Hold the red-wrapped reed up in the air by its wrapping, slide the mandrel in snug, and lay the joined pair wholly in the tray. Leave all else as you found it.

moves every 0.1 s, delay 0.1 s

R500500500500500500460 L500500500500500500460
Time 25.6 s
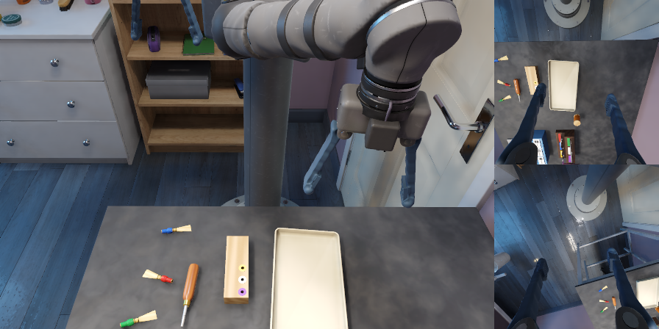C544 R451595448500600500598500481124e377549482 L535604345500600500598500482124e492570409

R500501498499500500460 L497502498500502500460
R501502496499500500460 L493506495500505500460
R502504490497499500500 L484513488500512500500
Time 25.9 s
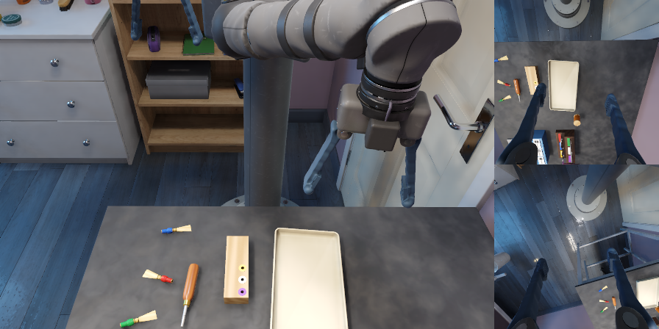C544 R451595448500600500598500481124e377549482 L535604345500600500598500482124e492570409

R503506484495499500460 L473521480500519500460
R503508477493498500460 L462530472500527500460
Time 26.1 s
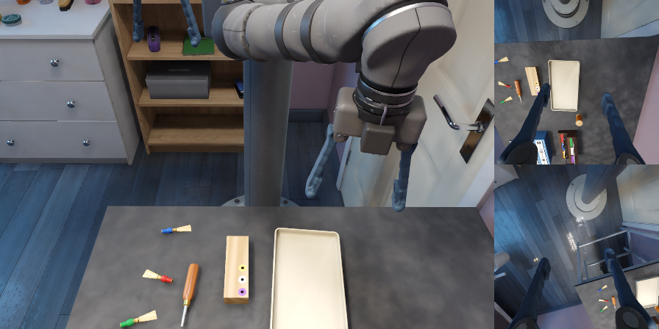C544 R452595447500600499598500482103e378549482 L534606344500600500597500478095e492571409

R504510471491498500460 L453537466500533500460
R505511468489497499460 L448541463500537500460
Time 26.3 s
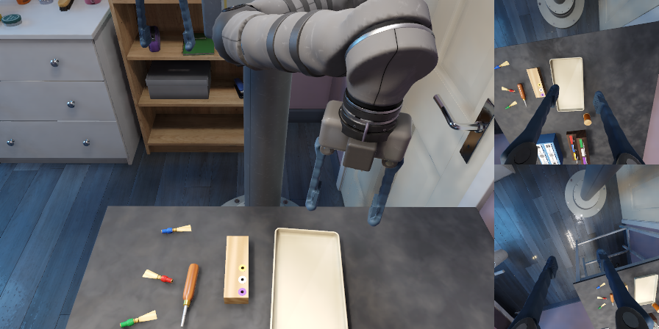C544 R452597444500600496598499482084e378550481 L529610340500600500594500466063e492574408

R506512466489497499460 L445543462499539501473
R506512465488497499476 L443542467499540501500
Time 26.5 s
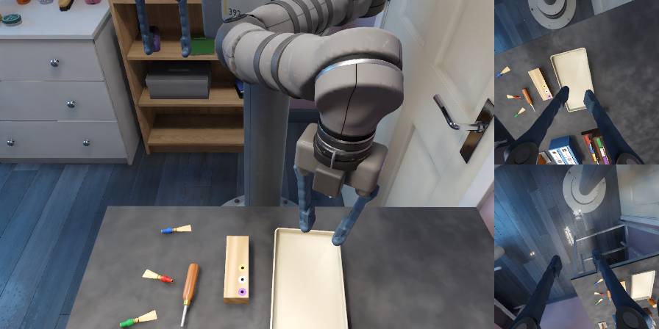C544 R453598439500600491599498484052e378551479 L521615334501600501586500448023e494578407

R505512465488497500500 L441539475499540501500
R505512465488497500500 L441533487499540501500
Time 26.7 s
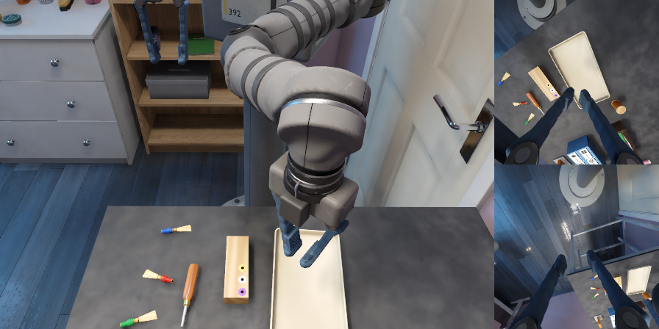C544 R454600433501599485599496486039e379552478 L513622328501600501573500432012e496582405

R505512466489497500500 L439527500499540501500
R505511466489497500500 L439521511499541502500
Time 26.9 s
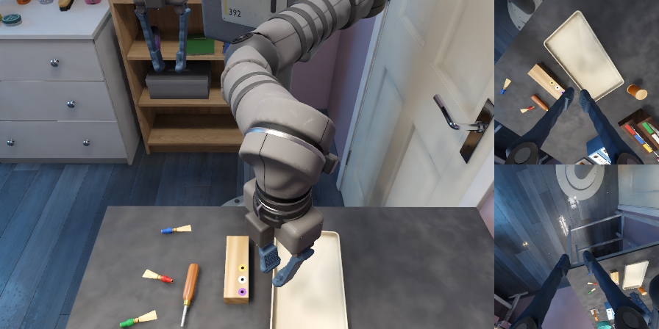C544 R455602428502598479599496487028e379554477 L504628325501600501557500418012e497584404

R505512466489497500500 L439518519499541501500e482511520
R505512465488498500500 L439517522499541501500e486518518
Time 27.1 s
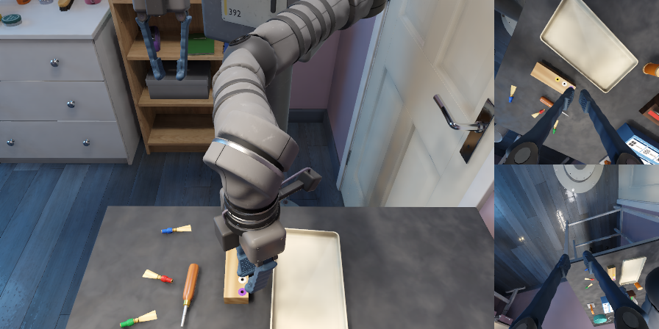C544 R456604423502596474599495489028e380555475 L494631325501600501538500407012e495586406

R505512465488498500500 L439517522500540501500e492522514
R505511467488498501500 L442519518500538501500e497518508
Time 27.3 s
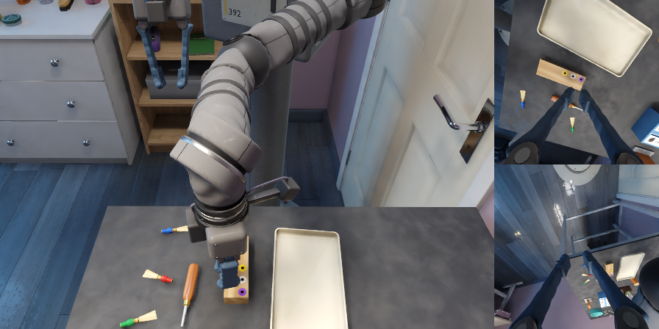C544 R456606417502595468599494491028e380557474 L485634328501600500516500401012e493588409

R505510470490497501500 L447520513500535501500e501511502
R504508476491498501500 L457519508500529501500e504505497
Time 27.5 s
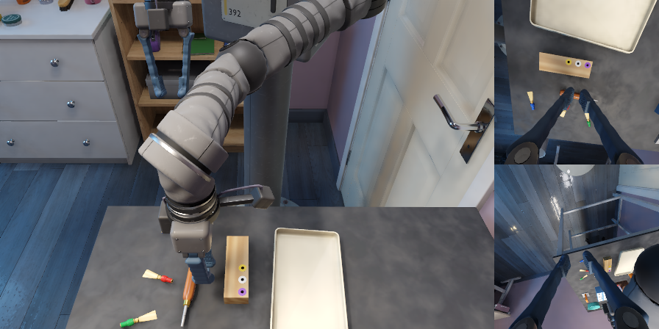C544 R457608412503593462600494492028e381559472 L476637331501600500495500400012e492591411

R503506482 L468516504500522501500e506503494
R502504488496499500500 L480511501500514501500
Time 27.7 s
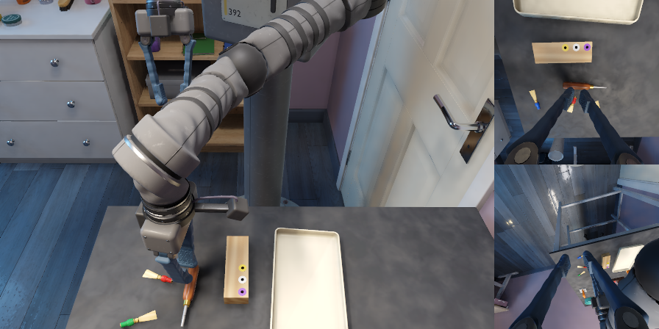C544 R458609408503591458600494494028e382561471 L468640333501600500477500403012e492592411

hold
hold
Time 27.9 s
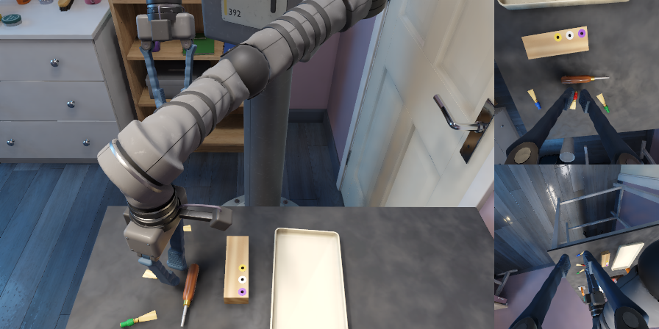C544 R459610405503590456600494495028e382562471 L464642333501600500468500405012e493592410

hold
hold
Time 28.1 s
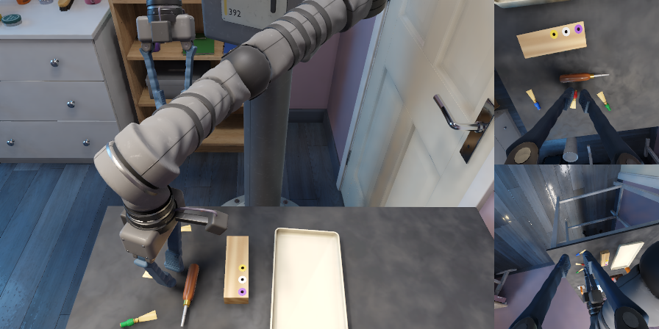C544 R459610405503589455600494495028e382562470 L463643333500600500466500406012e494592409

L500501500
L500504500
L501508501
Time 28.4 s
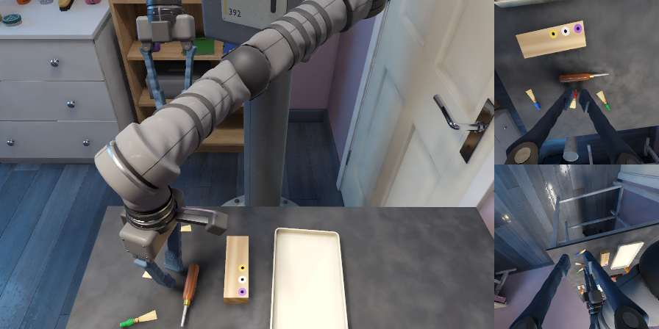C544 R459610405503589455600494495028e382562470 L463643333500600500466500406012e494592409

L501514501
L501518501
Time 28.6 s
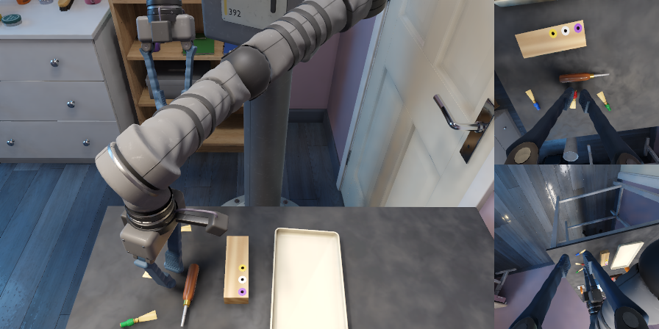C544 R459610405503589455600494495028e382562470 L463643333500600500466500406012e494593410

L500518501e504513499
L500516500e505512498
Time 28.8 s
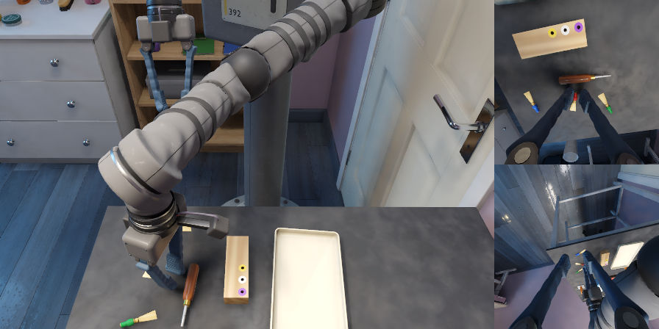C544 R459610405503589455600494495028e382562470 L463646333500600500466500406012e494594410

L500511500
L500508500
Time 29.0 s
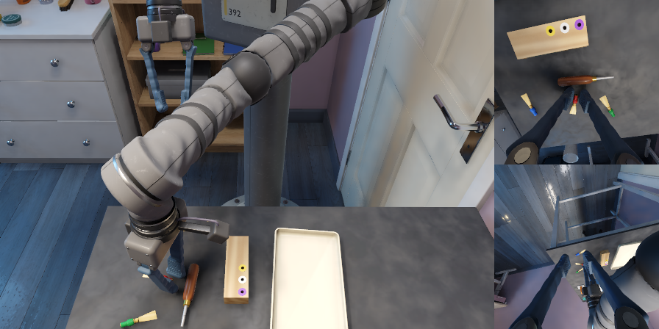C544 R459610405503589455600494495028e382562470 L463649333500600500466500406012e494596410

hold
hold
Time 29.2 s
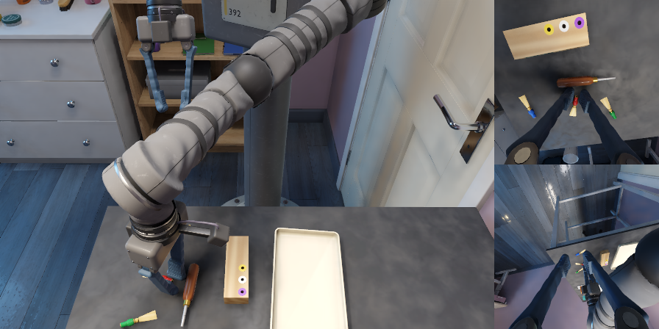C544 R459610405503589455600494495028e382562470 L463650334500600500466500406012e495597410

hold
L500502499500500500494
L500502499500500500494
L500502499500500500494
hold
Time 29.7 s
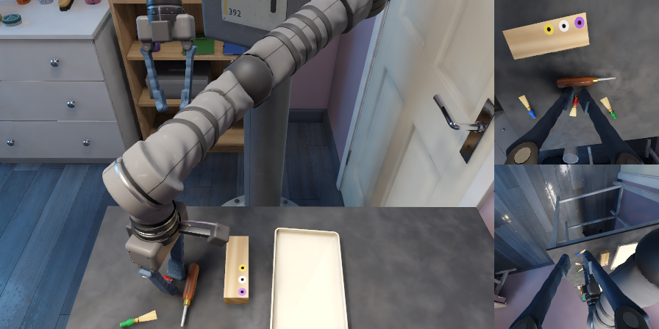C544 R459610405503589455600494495028e382562470 L463650334500600500466500406012e495597410

hold
hold
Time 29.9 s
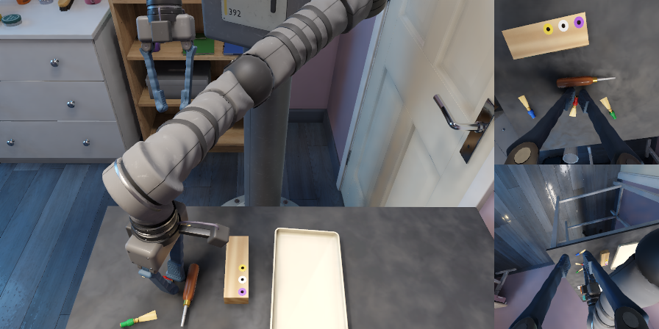C544 R459610405503589455600494495028e382562470 L463650333500600500466500406007e495597410

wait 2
R500502496 L501498500
R501504492 L501493500500499500500
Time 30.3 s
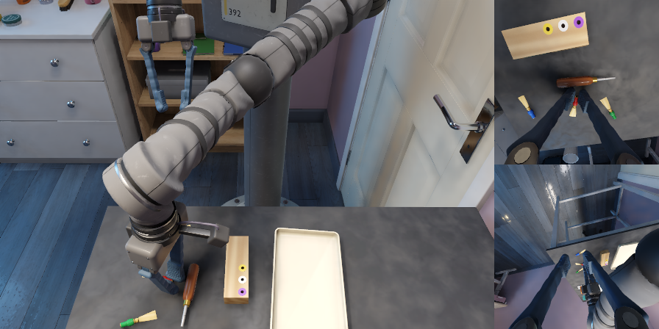C544 R459610405503589455600494495028e382562470 L463650333500600500466500406007e495597409

R503507484e506509491 L502486500500498501500
R504510476 L503478499500495503500
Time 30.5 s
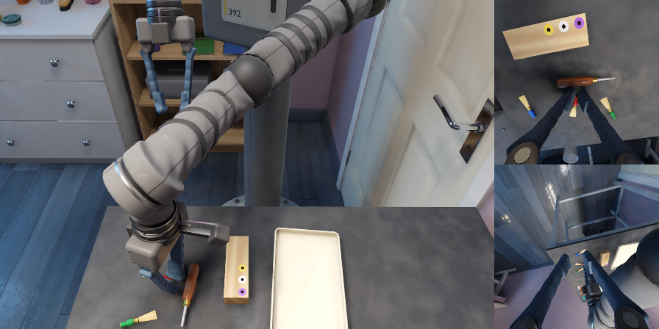C544 R459611403503589455600494495028e382562470 L463649333500600500466500406007e495597410

R505514467 L507476498501489506500
R506516461 L511477496503483510500
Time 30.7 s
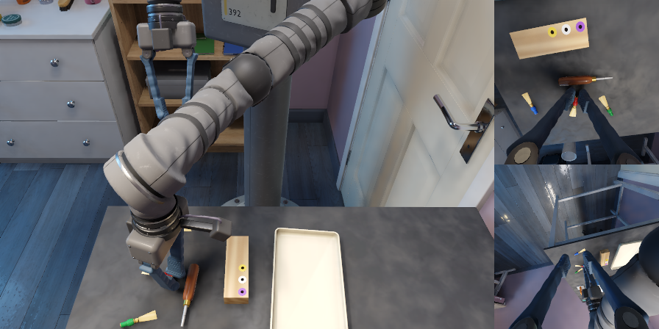C544 R460612400503589455600494495028e384564468 L464646333498600500468499405007e494596410

R507518458 L516482495505475515500
R507518457 L520487494507470518500
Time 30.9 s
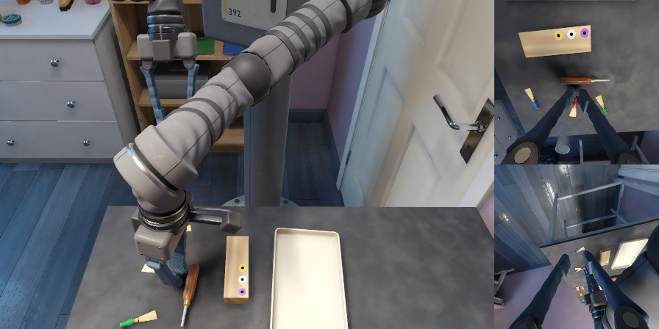C544 R461615394503589455600494495028e386565465 L465642333493600501477499403007e494596410

R507519456 L522491493510466520500
R507518456 L524492493512465521500
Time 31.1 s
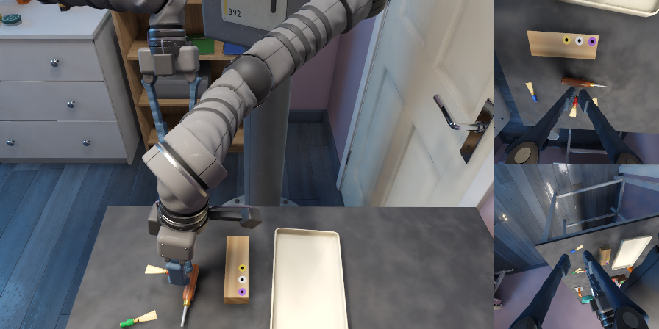C544 R462618387503589455600494495028e389567462 L468640332482598502494501400007e495597410

R507519456 L524492492515465521500
R507519456e523517480 L525492492516466521500
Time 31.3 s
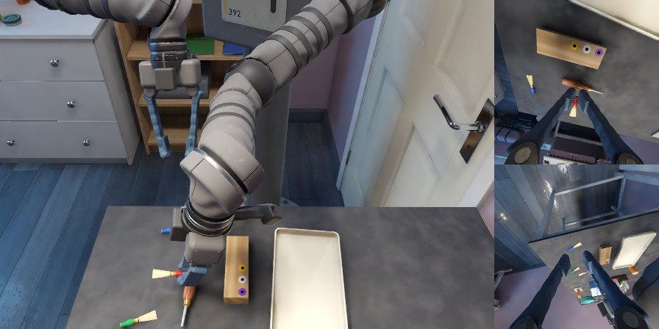C544 R463620380503589455600494495028e393569459 L472639331471596503512507401007e496599409

R507518456 L524492493519467521500
R507518456 L525491493520467521500
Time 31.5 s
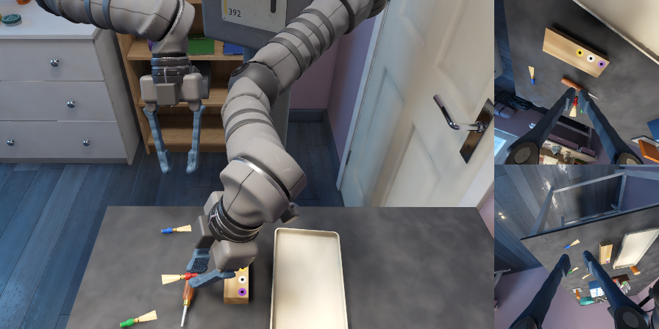C544 R464623373503589455600494495028e396571455 L476638330459591505529518406007e498600408

R507518456 L525491492523468520500
R507519456 L525491492524470520500e514487483
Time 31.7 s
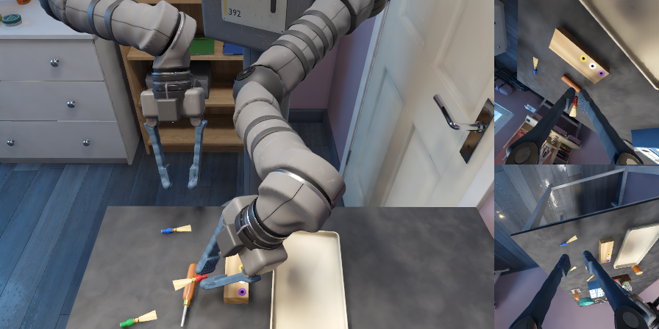C544 R466626366503589455600494495028e401573452 L479636329448585506542532415007e500601406

R507519456 L525491492526472520500e513475481
R507519456e533506482 L524490492528473520500e513465480
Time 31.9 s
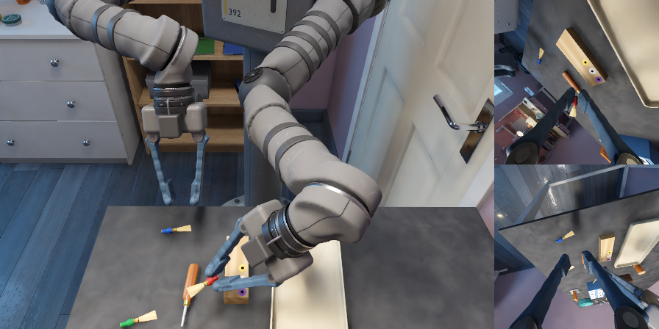C544 R467629360503590456600494495028e405575449 L484635327438578507551547428007e503600403

R507519456e535504482 L524490493530475519500e518462477
R507520457 L523490493531477518500e523462475
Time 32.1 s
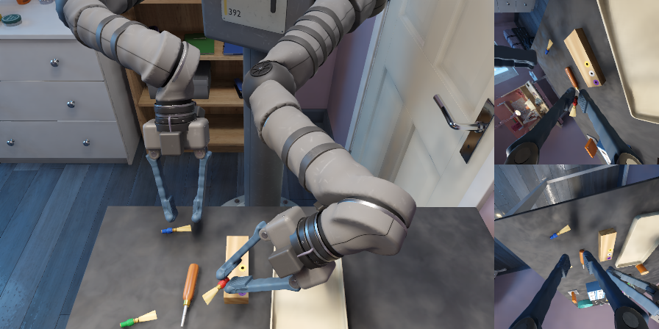C544 R468632353503590456600494495028e411577446 L488634326428569508554562443007e505595400

R506519461 L522491494530480517500e527465476
R505519466 L519492494527483515500e528470478
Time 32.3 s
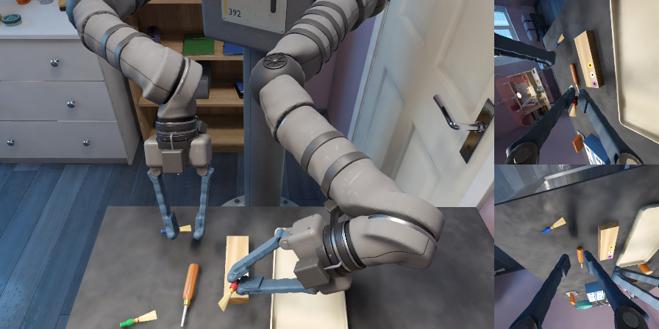C544 R469635346503590456600494495028e417577444 L491632325420560509553576462007e508589397

R504515474 L515493496521488512500e525478483
R503511481 L511495497515492508500e519485488
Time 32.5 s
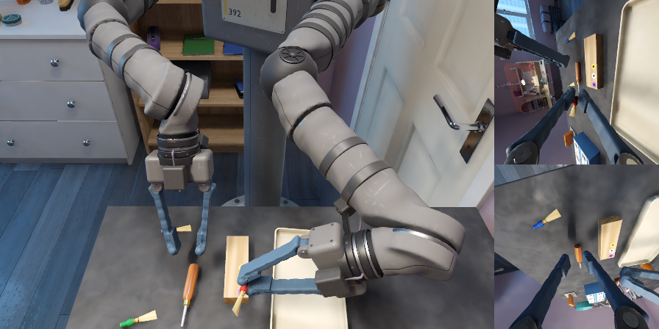C544 R470638341503589456600494495028e422579441 L494631324414551509548585478007e513584393

R502506489 L506497498509496504500
hold
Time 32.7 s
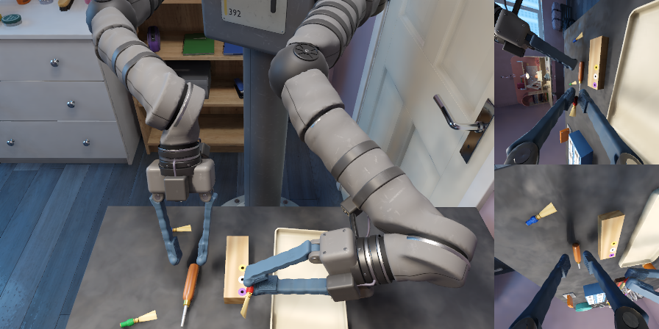C544 R471640338503589455600494495028e427580440 L496630324412546509545588487007e516582391

hold
hold
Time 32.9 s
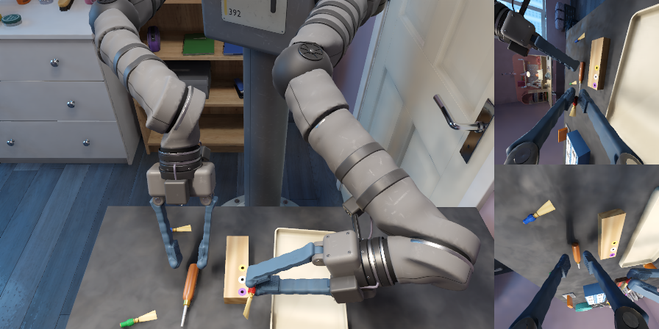C544 R471640337503589455600494495028e428581440 L496630324411545510544589490007e518581390

hold
R500505499
R500510498
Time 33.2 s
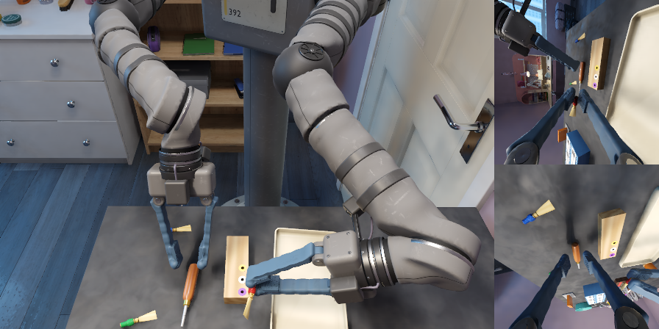C544 R471640337503589455600494495028e428581440 L497630324411545510545589490007e518581390

R500516497
R501519496
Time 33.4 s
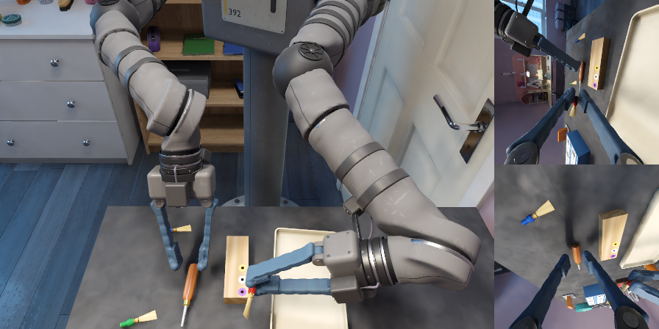C544 R471642337503589455600494495028e428581440 L497630324411545510545589490007e518581390

R500517496
R500514497
